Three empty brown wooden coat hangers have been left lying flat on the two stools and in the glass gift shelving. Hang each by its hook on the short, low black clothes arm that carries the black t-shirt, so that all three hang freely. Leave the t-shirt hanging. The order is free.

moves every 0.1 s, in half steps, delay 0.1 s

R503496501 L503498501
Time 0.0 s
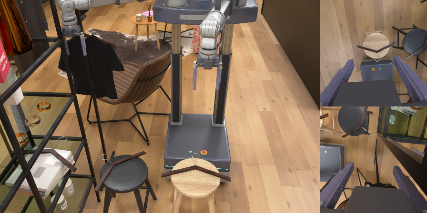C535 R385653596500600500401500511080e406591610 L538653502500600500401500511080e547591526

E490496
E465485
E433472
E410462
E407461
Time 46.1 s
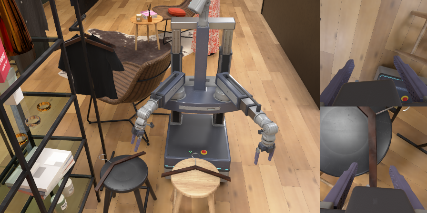C535 R447808585469595489465500594064e478748614 L637812550500600500404500473080e630748574

R500528500e507532504 L500530500e500532500
hold
hold
hold
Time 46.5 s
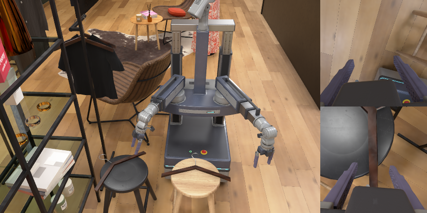C535 R447813585468594488465500594064e479754615 L637817550500600500404500473080e630754573

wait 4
R500504500 L500504500
R500518500e502520501 L500518500e502520501
R500536500e500536500 L500536500e502536501
R500550500e498546499 L500550500e502546501
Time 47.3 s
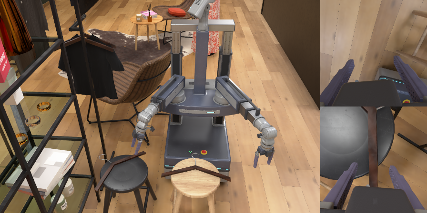C535 R447815585468594488465500594064e479758615 L637819550500600500404500473080e630758573

R500554500e498550499 L500554500e499550502
R500550500e500550500 L500550500e499550502
R500538500e504540502 L500540500e499540502
R500518500e504522502
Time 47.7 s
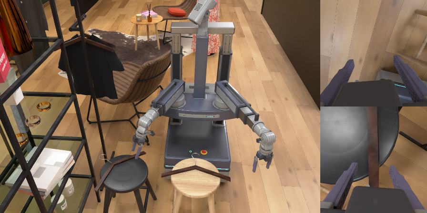C535 R447824585468594488465500594064e478765614 L637828550500600500404500473080e630765573

Re502504501
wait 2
R500498500500500500460
R500500500500500500460
R500500500500500500460
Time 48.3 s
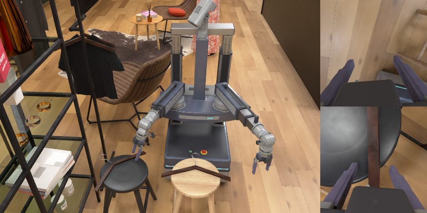C535 R447827585468594488465500594064e479768615 L637830550500600500404500473080e630768573

hold
hold
R500500500500500500460
R500498500500500500460
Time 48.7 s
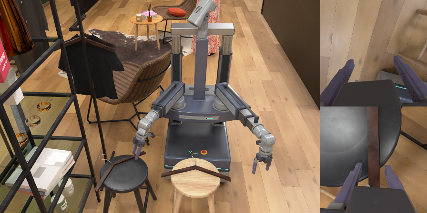C535 R447827585468594488465500594041e479768615 L637830550500600500404500473080e630768573

R500498500500500500464
hold
hold
hold
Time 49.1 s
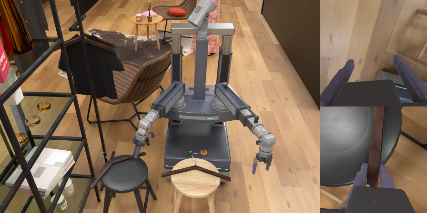C535 R447827585468594488465500594023e479768615 L637830550500600500404500473080e630768573

hold
R500496500 L500498500
R500490500e502492501 L500490500e501492503
R500480500e502482501 L500480500e501482503
R500466500e502470501 L500468500e501470503
R500458500e503460504 L500458500e499460502
R500446500499500502500e504454505 L500448500e499454502
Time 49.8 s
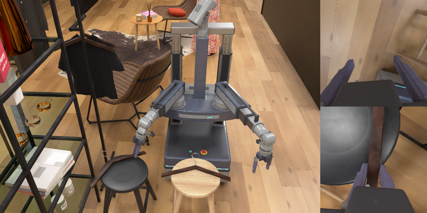C535 R447824585469594489465500594023e478765614 L637828550500600500404500473080e630765573

R500438500e507450504 L500440500e499450502
R500434500e511450506 L500436500e501450503
R500436500e506450506 L500436500e501450503
R500436500e504450505 L500434500e501450503
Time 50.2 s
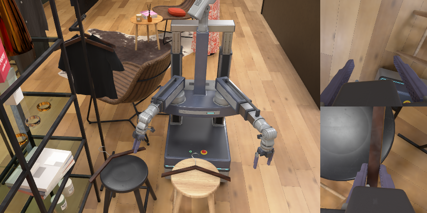C535 R447813585467594488465500594023e479753615 L637817549500600500404500473080e630753573

R500438500e503452504 L500436500e501452503
R500438500e503450504 L500436500e501450503
R500438500e502452501 L500436500e501452503
R500440500e502452501 L500438500e501452503
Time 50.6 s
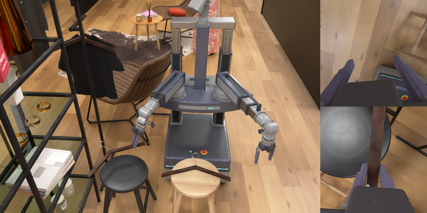C535 R447803585467594488465500594023e479743615 L637807549500600500404500473080e630743573

R500440500e501452503 L500438500e501452503
R500436500e503452504 L500434500e501452503
R500436500e503452504 L500436500e501452503
R500438500e504450502 L500436500e501450503
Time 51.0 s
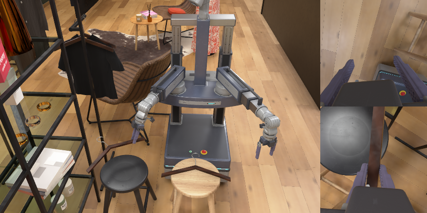C535 R447793585467593488465500594023e480733615 L637797549500600500404500473080e630733573

R500440500e502450501 L500436500e501450503
R500438500e501450503 L500436500e501450503
R500438500e503450504 L500436500e501450503
R500438500e503452504 L499438502e501452503
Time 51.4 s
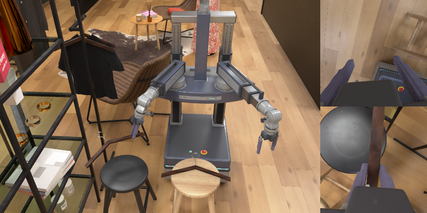C535 R447784585467594488465500594023e479725615 L637788549500600500404500473080e630725573

R500438500e501450503 L499436502e501450503
R500438500e501450503 L500436500e499450502
R500438500e501450503 L500438500e500450500
R500444500e499450502 L500442500e500450500
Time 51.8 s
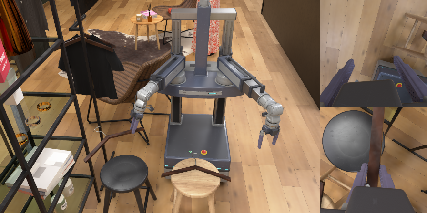C535 R447773585467594488465500594023e479713615 L637777550500600500404500473080e630713573

R500452500e496452500 L500450500e501452503
R500464500e496464500 L500464500e502464501
R499480502e499482502 L500480500e501482503
hold
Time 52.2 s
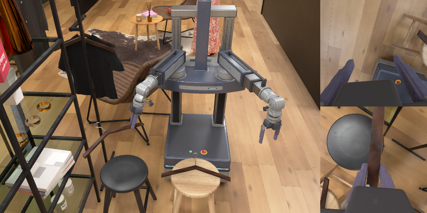C535 R447765585468594488465500594023e479705614 L637768550500600500404500473080e630705573

hold
hold
R512498511507504504500
R526498523516508504500
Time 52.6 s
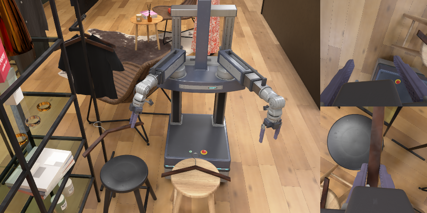C535 R447765586468594489465500594023e479705615 L637768550500600500404500473080e630705573

R540494535525512509500
R545490543528516511500
R548482546531520514500
R547476548529524518500
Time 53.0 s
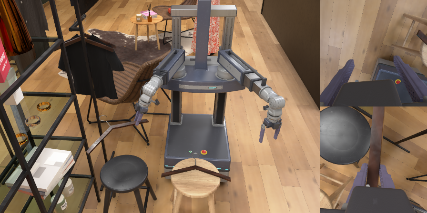C535 R456763594462592511477479595023e489705610 L637768550500600500404500473080e630705573

R541468545524524522500
R539462542520526527500
R535458535515526531500
R532456529510526533500
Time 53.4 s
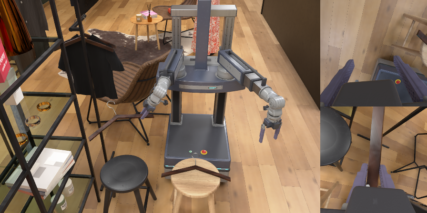C535 R464756602451581531499464593023e500705607 L637768550500600500404500473080e630705573

R523456521502522533500
R510456515499520536500
R493452510495516538500
R478446506496512541500
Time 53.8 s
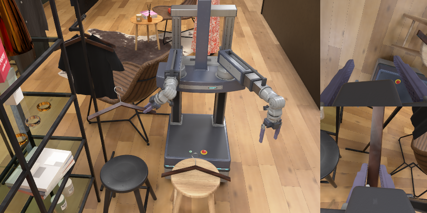C535 R466749605440570539518465592023e507705606 L637768550500600500404500473080e630705573

R461438509499508543500
R450432512502506542500
R444432520503508540500
R444438524498512538500
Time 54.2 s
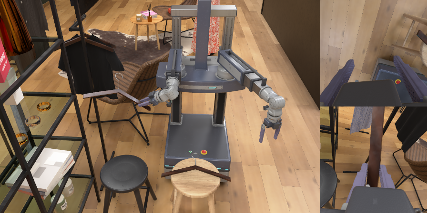C535 R457736607424549543534474590023e508705606 L637768550500600500404500473080e630705573

R450450525491518534500
R456464526486520529500
R466478525483520523500
R471488525481520519500
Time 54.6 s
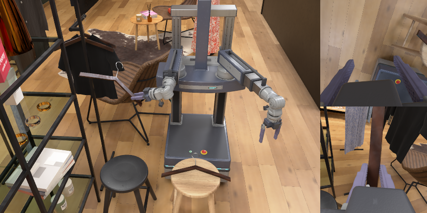C535 R449729612421538549548487587023e504705606 L637768550500600500404500473080e630705573

R475496525477520517500
R478500524478520515500
R479502525479520514500
R479502525479520514500
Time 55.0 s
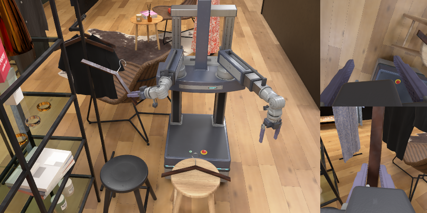C535 R445729617425537554560505580023e498705607 L637768550500600500404500473080e630705573

R478504529479522514500
R477504531479522514500
R474506536482524513500
R471506541483524511500
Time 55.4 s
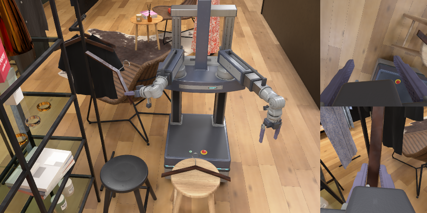C535 R440730622430539559570522568023e493705609 L637768550500600500404500473080e630705573

R467504553489526508500
R460500565495526504500
R454492575508522498500
R452486576516516491500
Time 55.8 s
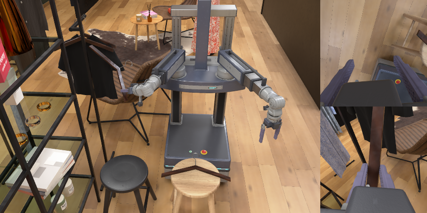C535 R433732634440541568580529553023e483705612 L637768550500600500404500473080e630705573

R455480571524510486500
R458478564526506482500
R464476558528504479500
R467476553528504479500
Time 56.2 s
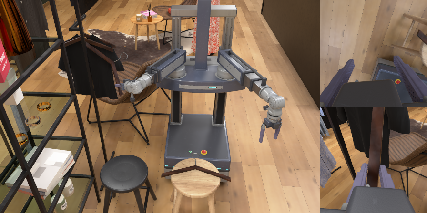C535 R424729647449537578585512551023e472705618 L637768550500600500404500473080e630705573

R468476546527502480500
R469476540525502479500
R470476538525502479500
R469474540525504479500
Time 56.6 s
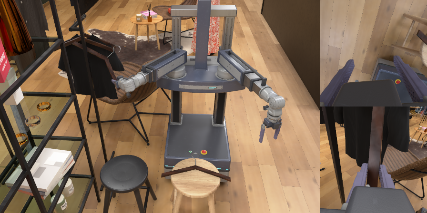C535 R417724657456530585586488549023e461705623 L637768550500600500404500473080e630705573

R469474540523504478500
R468474537523506478500
R469472536523506478500
R468472535523506478500
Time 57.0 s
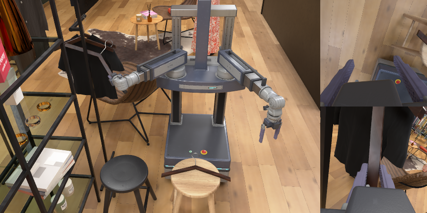C535 R412720664462523590585470544023e455705625 L637768550500600500404500473080e630705573

R469472536524504477500
R468470535522504476500
R470470534522504476500
R471470532522506476500
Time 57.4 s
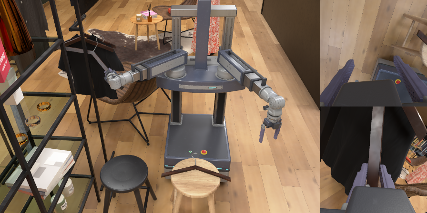C535 R405715671468516594579450535023e446705627 L637768550500600500404500473080e630705573

R472470530522506476500
R472468526522504476500
R475470525521504475500
R476470523521504475500
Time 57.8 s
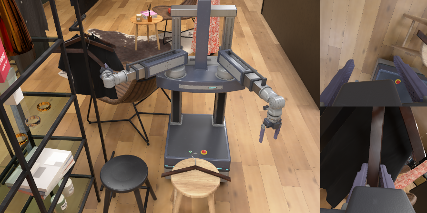C535 R400710677473507596570433524023e438705630 L637768550500600500404500473080e630705573

R479470523521504475500
R479468518521504475500
R482468516521504475500
R483468514521502475500
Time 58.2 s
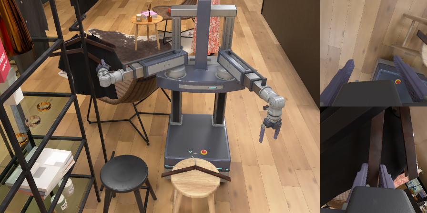C535 R395705681477499597557418513023e432705633 L637768550500600500404500473080e630705573

R484470512521502475500
R486470508521502475500
R488470505520502477500
R491472504519502478500
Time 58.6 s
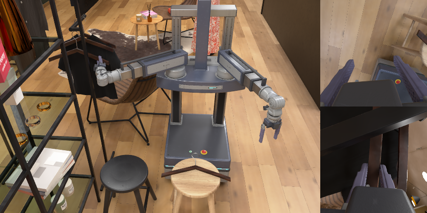C535 R392699683477490597539408499023e428705635 L637768550500600500404500473080e630705573

R493476501515502481500
R496480500513502484500
R498486499509500491500
hold
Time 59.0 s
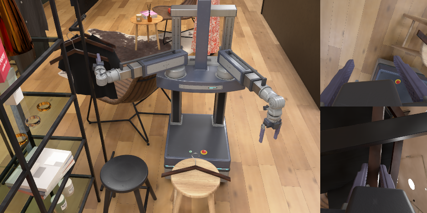C535 R391696683477484596528404491023e428705635 L637768550500600500404500473080e630705573

hold
R500498500
hold
R500494500 L500494500
R500482500e498484499 L500482500e501484503
R500464500e498468499 L500464500e501468503
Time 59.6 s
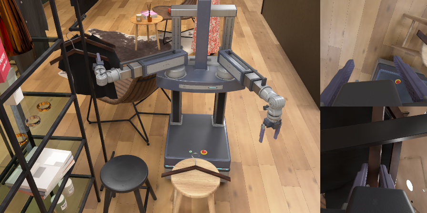C535 R391695683476484596527404491023e428704635 L636767550500600500404500473080e630704573

R502446501e500454500 L500448500e502454501
R502436501e499450502 L500436500e502450501
R502436501e499450502 L500436500e502450501
R501442498e498452499 L501438498e502452501
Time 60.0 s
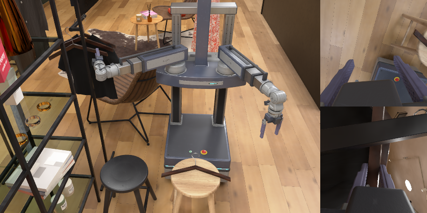C535 R391686683476483596528405490023e428697635 L636759550500600500404500473080e630697573

R501448498497500501500e498450499 L501442498e502450501
R501460498e499456497 L500454500e501456503
hold
hold
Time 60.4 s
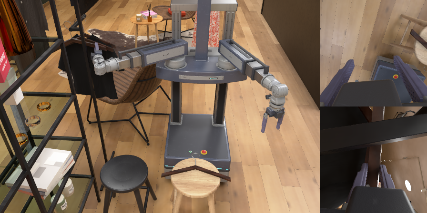C535 R391677683476484596528404491023e428688635 L636750550500600500404500473080e630688573

hold
hold
hold
R503484506504500505500
R505474512510500507500
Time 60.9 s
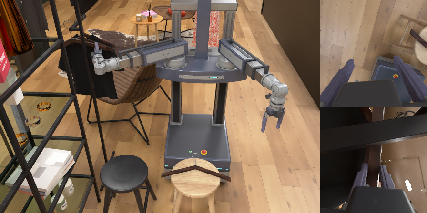C535 R391677683476484596528404491023e428687635 L636750550500600500404500473080e630687573

R508474511509502512500
R509484505504502514500
R513496498498502512500
R516504495494500511500
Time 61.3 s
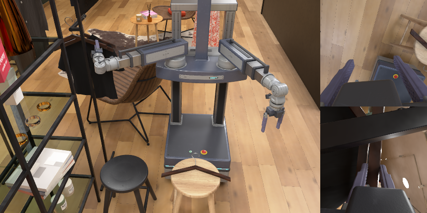C535 R392674685479478595534407486023e428687637 L636750550500600500404500473080e630687573

R522510494492500507500
R524514493492502502500
R525514491492502498500
R524514490492500498500
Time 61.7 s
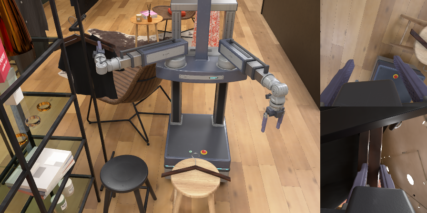C535 R396676684480481596537408490023e430687636 L636750550500600500404500473080e630687573

R524514490493500496500
R523514492493500492500
R520512493495500493500
R517510493497500494500
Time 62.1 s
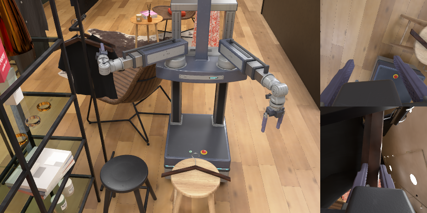C535 R400679682479487597534406494023e434687634 L636750550500600500404500473080e630687573

R509506496497500496500
hold
hold
hold
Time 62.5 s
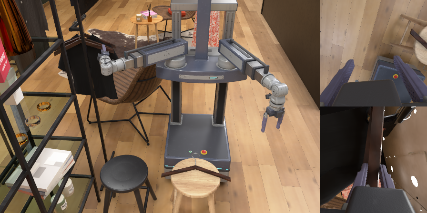C535 R402681681479490597531405496023e437687634 L636750550500600500404500473080e630687573

hold
hold
hold
R503496499
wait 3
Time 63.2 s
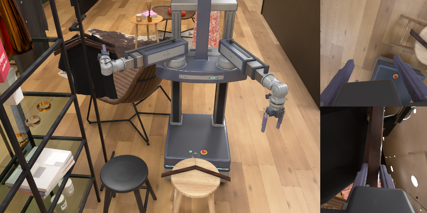C535 R402680681479489597531405496023e437687634 L636750550500600500404500473080e630687573

R500498500500500500526
hold
hold
hold
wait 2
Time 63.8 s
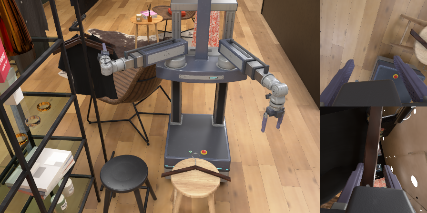C535 R402680681479489597531405496044e437687633 L636750550500600500404500473080e630687573

hold
hold
R510498478500494500500
R518500455500486500500
R522504435497482501500
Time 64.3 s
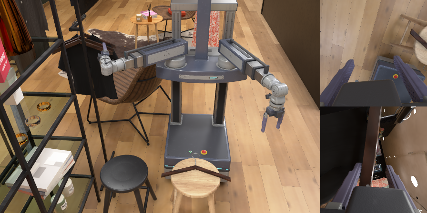C535 R403680679477489597531405497049e440687631 L636750550500600500404500473080e630687573

R519510428494480503500
R509518425487480507500
R501526423483480511503
R497532418477482513500
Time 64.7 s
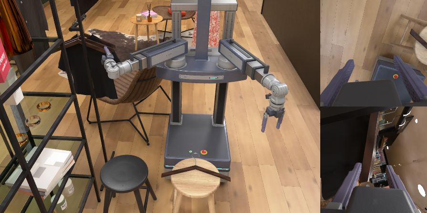C535 R406683665464494593534406507049e448687622 L636750550500600500404500473080e630687573

R497536414474482513504
R502540408473482512500
R507542404471482512506
R513544396468482512500
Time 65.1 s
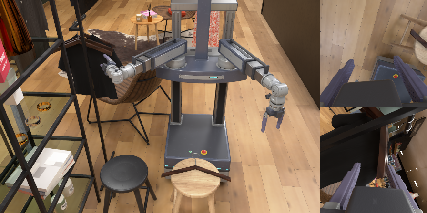C535 R406689650454503589539411524053e451687613 L636750550500600500404500473080e630687573

R518546391467484511500
R524546388467484511500
R532546387466486509505
R540546388467486507500
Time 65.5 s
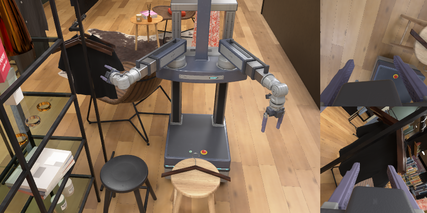C535 R410699626442519579542424549059e461687595 L636750550500600500404500473080e630687573

R546544391468488505503
R550542395468488505500
R555542395466490504500
R561542396467492502500
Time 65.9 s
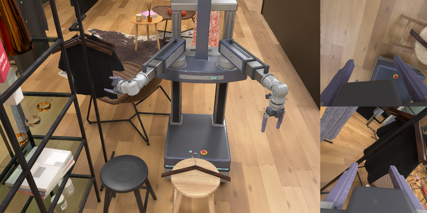C535 R419708605435533569540438568063e472687583 L636750550500600500404500473080e630687573

R566540399469492499500
R573540403470494500500
R576538410471494498500
R582536412472496496500
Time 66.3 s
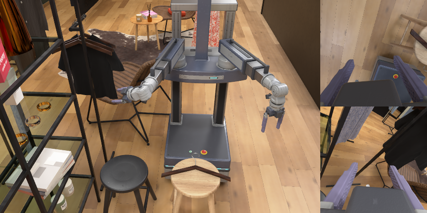C535 R430715587432544559537452579063e481687574 L636750549500600500404500473080e630687573

R586536413472496496500
R591534417473498495500
R594532424473498495500
R598532428474500493500
